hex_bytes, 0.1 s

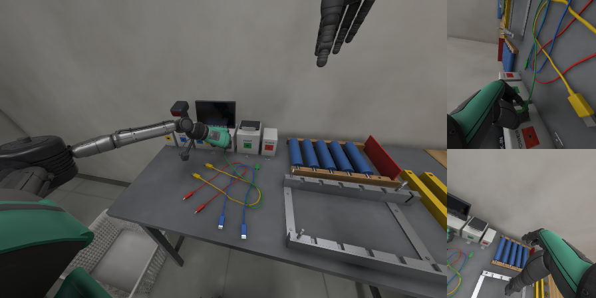R 192 54 348, 0 100 0, 44 0 90, 96, tips 15 -12 123, 21 106 124, 4 106 125, -13 107 122, -28 104 102. L -22 404 518, 21 77 61, -95 1 32, 2, tips 16 -35 124, 15 -60 126, 7 -45 63, -10 -43 56, -22 -42 51. Base. Head 26 30. Camera 1263, -5 63 78, 100 8 0

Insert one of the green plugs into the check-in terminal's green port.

800800800800800800000800800800800800800800800800800800800800800800808803813800800800FFF8008008008018117FD8018017ED800800800800800800800800800800800
